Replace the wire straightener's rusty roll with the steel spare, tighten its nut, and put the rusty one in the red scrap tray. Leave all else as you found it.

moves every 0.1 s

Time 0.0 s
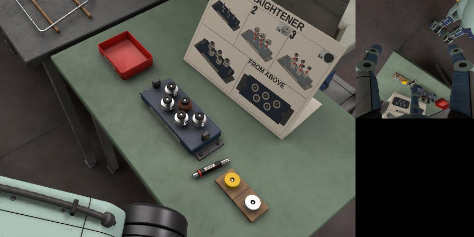C554 R493648273500600500427500569142t500418647i571541647m429541647e409562280

hold
B504502500
B515507500
B530514500
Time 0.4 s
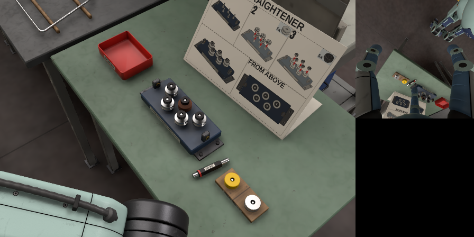C554 R494648276500600500427500569142t500418647i571541647m429541647e410563283

B542520500
B548523500
B548523500
B542520500
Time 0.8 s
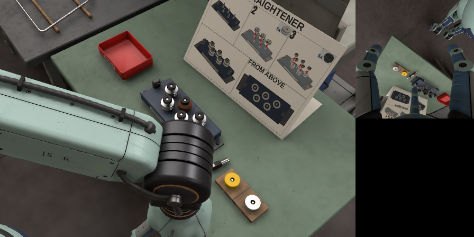C554 R502648300500600500427500569142t500418647i571541647m429541647e417562303

B531515500
B517508500
hold
hold
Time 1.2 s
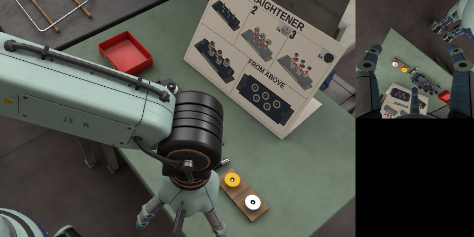C554 R504648306500600500427500569142t500418647i571541647m429541647e420562313

hold
hold
hold
hold
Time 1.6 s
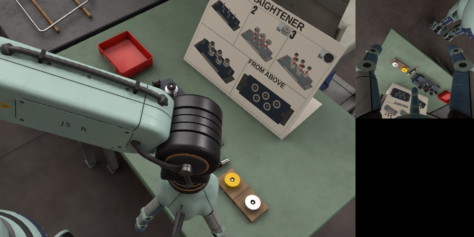C554 R504648306500600500427500569142t500418647i571541647m429541647e420562313

hold
R500501506500518500500t500505500i495497500m505497500
R500503514500536500500t500512500i490494500m510494500
R500505521500543500500t500511500i490494500m510494500
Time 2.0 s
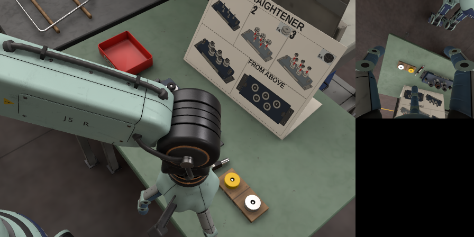C554 R504649310500600500455500589130t500427647i563536647m437536647e420563313

R500507527500544500500t500509499i491495499m509495499
R500509533500543500500t500506500i491495500m509495500
R500510538500544500500t500505500i490495500m510495500
R500511542501544500500t500506500i490494500m510494500
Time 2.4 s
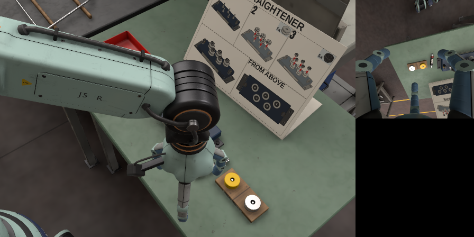C554 R504653325500600499519501598107t500435647i552530647m448530647e421563316

R500511543501543500500t500507500i490494500m510494500
R500511543501543500500t500508500i490494500m510494500
R501510543501544500500t500508500i490494500m510494500
R501511543501544500500t500508500i490494500m510494500
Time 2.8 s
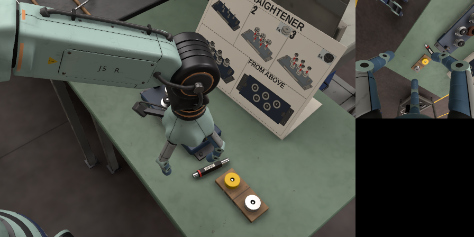C554 R504658344500600499575501567082t500445647i540523647m460523647e425565320

R500511544501544500500t500509500i489494500m510494500
R500511543501544500500t500509500i489494500m511494500
R500511543501544500500t500511500i489494500m511494500
R500511544500544500500t500512500i495497500m506497500
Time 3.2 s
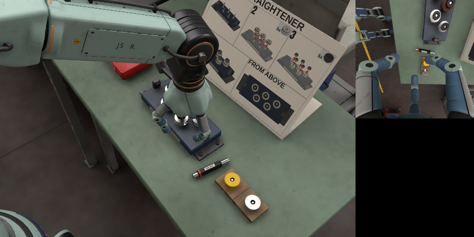C554 R504662363500600499600500507055t500457647i528516647m472516647e430568326

R501511543500543500500t500512500i495497500m505497500
R501511543501543499500t500512500m504498500
R500511543501543499500t500504499i494497498m506497498
R500512542501544500500t500515495i479488491m521488491
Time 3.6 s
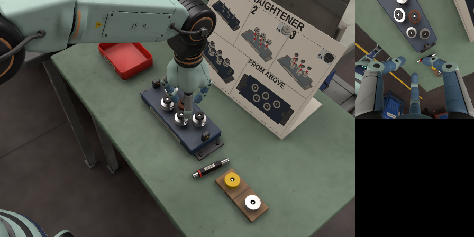C554 R504667382500600499584500445039t500469646i522513646m478513646e436574334

R501513541501544500500t500504499i495497498m505497498
R501515539501544499500t500514495i486492493m514492493
R500516535500543499500t500497503i511506505m489506505
R500517529500543500500i510506504m489506504
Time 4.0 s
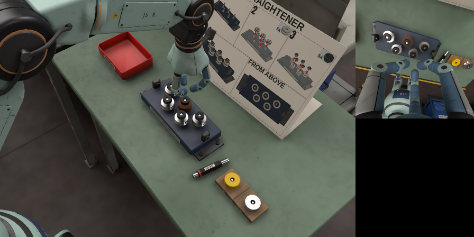C554 R504674398500600499532499405022t500477645i515509644m485509644e441581344

R500518523501543500500
R500518516501544499500
R500516511501544499500t500499500
R500514506500544500500
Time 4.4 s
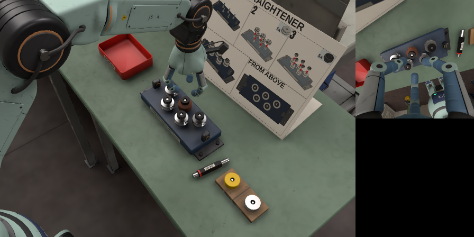C554 R504681405500600500467500406037t500473647i523513646m477513646e444586349

R500511502500540500500
R500506500500525500500
hold
R500500500
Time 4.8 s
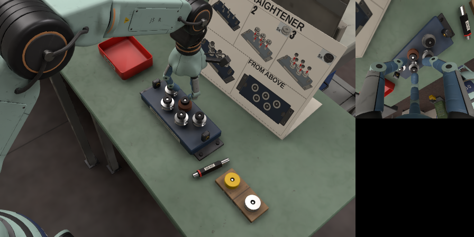C554 R504684405500600500441500420038t500473647i523513646m477513646e445588350

hold
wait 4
R499508501
R498516503
R498522504
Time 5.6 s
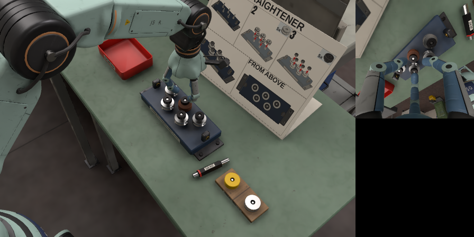C554 R503687406500600500441500419038t500473647i523513646m477513646e445589351

R499523503500499500500
R499520502
R499515501t500506500i496497500m504498500
R499510500t500512500i491494500m510495500
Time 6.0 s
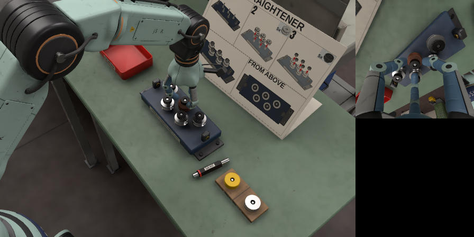C554 R503695407500600500441500419036t500474647i522513646m477513646e447592353

R500506500i491494500m510494500
R500503500t500503499i496498499m503498499
R500503500t500507496i491495495m509494495
Rt500512493i485492491m516491491
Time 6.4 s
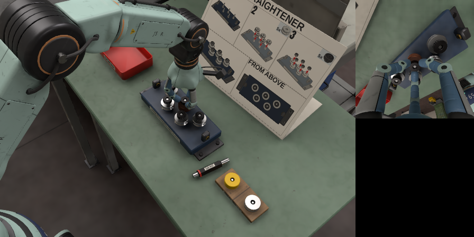C554 R503697407500600500441500419021t500482646i516509646m483510646e448593354

Rt500514493i483490490m518489490
hold
hold
R501501500500476500500
R501501500500453500500
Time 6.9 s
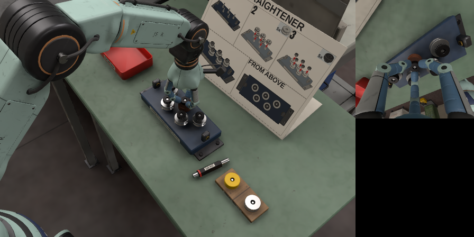C554 R503697407500600500462500407019t500483645i514509645m484509646e448593354

R500501500500445500500
R500501500500444500500
R500501500500444500500
R500501500500444500500i486489491
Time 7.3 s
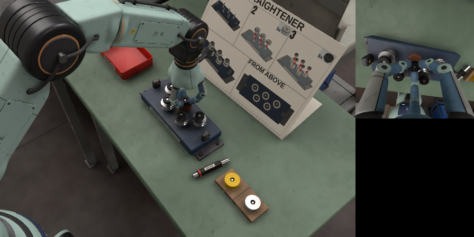C554 R503697407500600500533500406019t500483646i514509645m484509646e448593354

R500501500500444500500
R501501500500444500500
R501501500500444500500
R501501500500443500500
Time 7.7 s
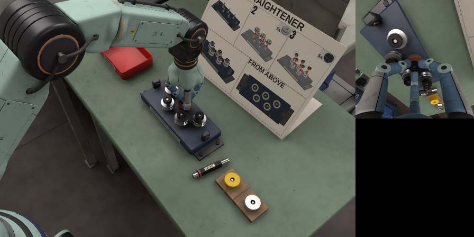C554 R503697407500600500592500460019t500483646i514509645m484509646e447593354

R501501500500443500500
R501501500500443500500
R501501500500444500500
R501501500500444500500
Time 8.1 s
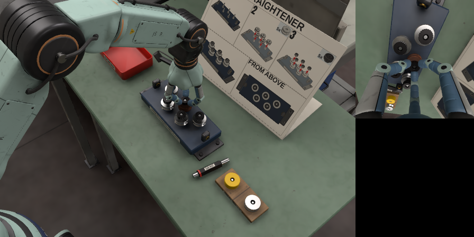C554 R503697407500600500586500551019t500482646i515508645m484509645e447592354

R501501500500444500500
R501501500500443500500
R501501500500444500500i486489492m517491491
R501501500500444500500
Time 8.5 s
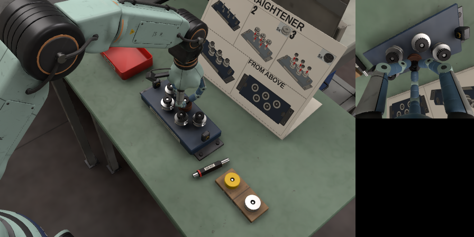C554 R503697407500600500530500595019t500482646i515508645m484509645e447592354

R501501500500443500500
R501501500500444500500
R501501500500443500500
R501501500500444500500
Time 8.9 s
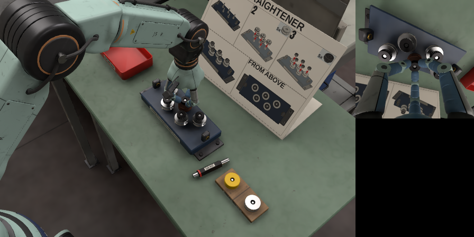C554 R503697407500600500449500586019t500483646i516508646m485509645e448592354

R501501500500444500500
R501501500500444500500
R501501500500443499500
R501501500500444499500i484490491m515489491
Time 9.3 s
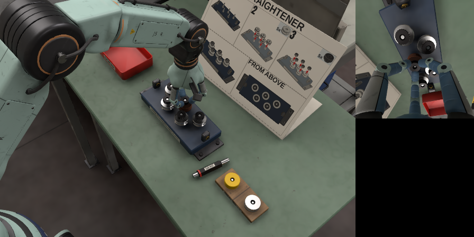C554 R503697407500600500400500510019t500483646i516508646m485510645e447592354

R501501500500444500500
R501501500500447500500
R501501500500467500500
R501501501500488500500
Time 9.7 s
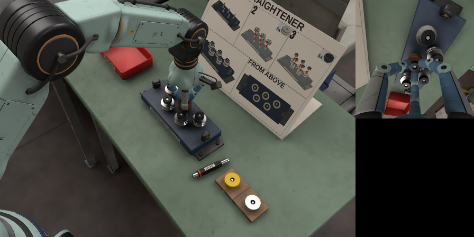C554 R503697407500600500413500452019t500483646i515508646m484509645e447592354

hold
hold
R501501500500497500500t500510495i488491493m512492493
R501501500500499500500t500503499i496497498m504497498
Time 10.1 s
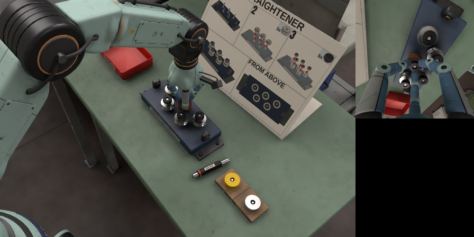C554 R503697407500600500414500449020t500483646i515508646m484509646e447592354

R501500501500519500500t500499500i501501500m499500500
R501499501500542500500t500497500i503502500m498501500
R501500500500554500500t500497500m497501500
R500500500500555500500m498501500
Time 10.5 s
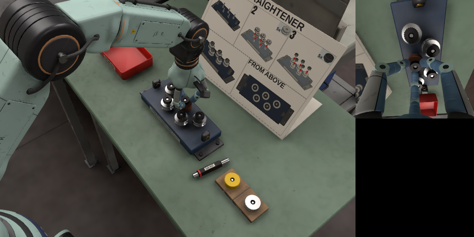C554 R503697407500600500400500509026t500480646i519510646m482511646e448593354

R500499500500556500500
R500499500500556500500
R500500500500555500500t500499500i501500500
R500500500500555500500t500498500i501501500m499500500
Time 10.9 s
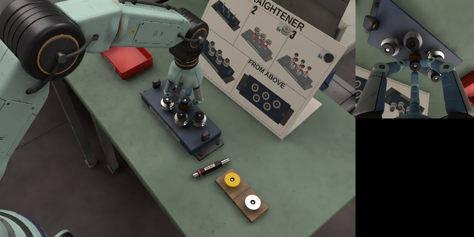C554 R503697407500600500440500580028t500479646i519510646m481511646e447592354

R500500500500555500500
R500500500500555500500
R500500500500555500500i501501501
R500500500500556501500t500499501m499501501
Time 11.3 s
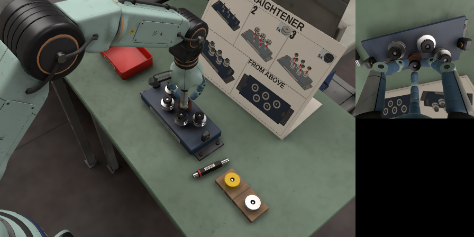C554 R503697407501600500508500600030t500477646i520511646m480511646e447592354

R500500500500556501500
R500500500500556500500
R500500500500555500500
R500500500500556500500
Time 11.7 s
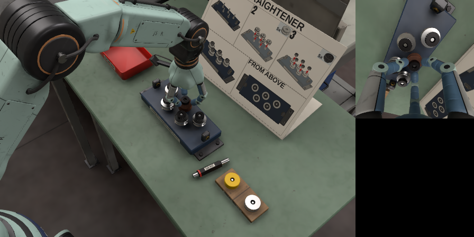C554 R503697407500600500585500552032t500476647i521512647m479512647e447592354

R500500500500556500500
R500500500500556500500
R500500500500556500500
R500500500500556500500
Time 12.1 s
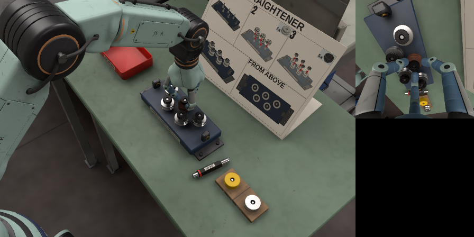C554 R503697407500600500596500471032t500476647i521512647m479512647e447592354

R500500500500555500500
R500500500500555500500
R500500500500556500500
R500501500500556500500t500506500i496497500m505497500
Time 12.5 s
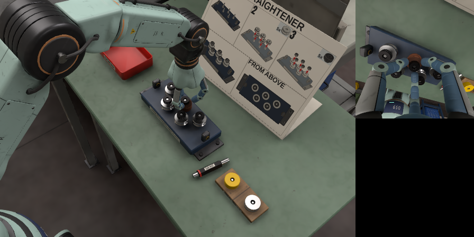C554 R503697407500600500542500409032t500476647i521512647m479512647e448592354

R500501500500556500500
R500501500500551500500t500506500i495497500m505497500
R500501500500532500500t500501500i495497500m501499500
R500501500500508500500t500503499i497498499m504497498
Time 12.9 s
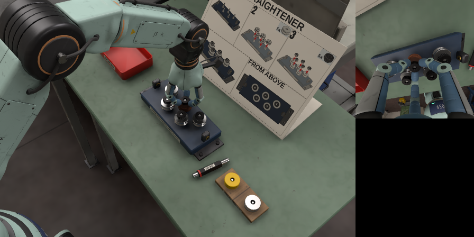C554 R503697407500600500484500401022t500481647i516509647m483511647e448592354

R500501500500479500500t500507497i492496496m509493495
R500500500500456500500t500508496i491496495m511492494
R500500500500446500500t500508496i491496495
R500500500500444500500t500509496i491495495m513493494
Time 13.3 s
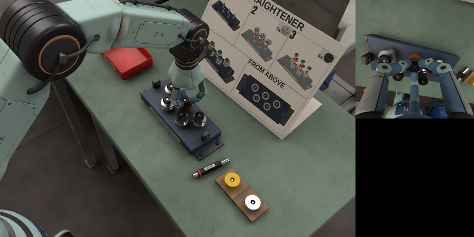C554 R503697407500600500547500412020t500482646i514508646m483509647e448593354

R500500500500445500500t500510495i490494494m515493492
R500500500500446500500t500511495
R500499499500445500500
R500499499500445500500
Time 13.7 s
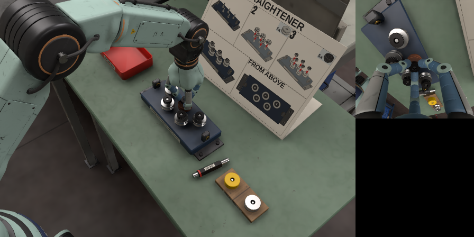C554 R503697407500600500597500474019t500483646i515508646m484509646e448593354

R500499499500445500500i489495494m514492493
R501499499501445500500
R501499499501445500500
R501499499500445500500
